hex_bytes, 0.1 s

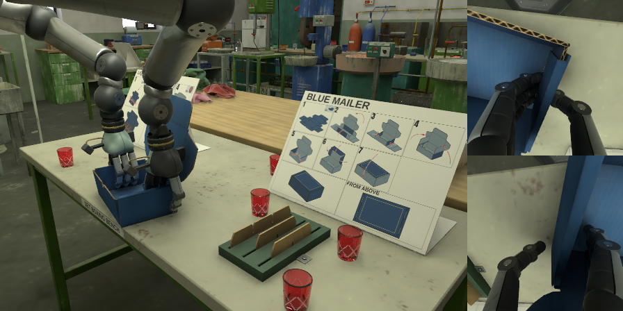R -152 407 796, 8 100 -1, -68 7 73, 67, tips 0 -8 144, 23 70 148, 0 76 146, -23 76 145. L -320 412 966, 3 100 2, -70 0 72, 5, tips 0 6 143, 23 -12 147, 0 -17 148, -23 -23 150. Base. Camera 1220, 0 33 94, 100 1 0

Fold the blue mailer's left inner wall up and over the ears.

8048007FD8008008007908008008008008008008008008008008008008048007FD800800800FFF8008008008008008008008008008008008008BC800800
